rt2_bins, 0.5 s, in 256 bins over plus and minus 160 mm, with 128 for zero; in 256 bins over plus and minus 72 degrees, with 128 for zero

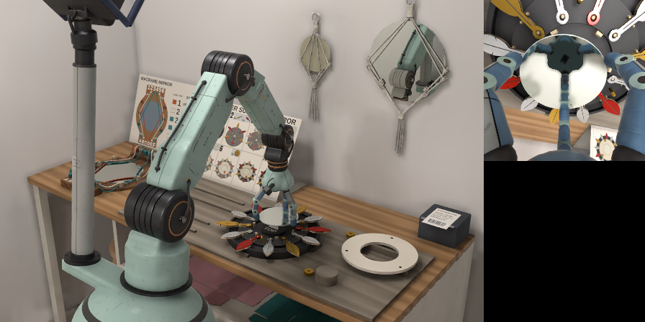R 492 53 88, 0 -2 -100, 23 97 -2, 115, tips 0 -68 147, 57 32 147, -55 32 147. Base. Camera -857 -932 950, 71 59 -38, 64 -77 -2

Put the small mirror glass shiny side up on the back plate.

0 126 139 108 128 128 125 76 128 128 128 128 128 128 128 128 128 128 128 128
